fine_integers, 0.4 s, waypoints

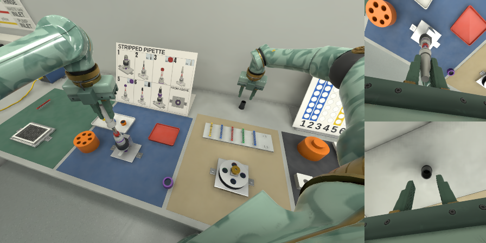R 514 -593 85, 9 -12 -99, -79 -61 0, 43. L 537 20 223, 0 1 -100, -39 -92 -1, 18. Base. Head -28 48. Camera 146 -37 545, 59 -31 -74, -47 -88 0
51421,-59260,8536,27538,-13476,2037,4279,53715,2044,22329,-30723,6215,54,1849,0,0,0,-4882,8387

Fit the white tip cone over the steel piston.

51413,-59252,8539,27539,-13475,2038,4279,53565,1936,20486,-30722,6217,56,1260,7,7,2,-4874,8386
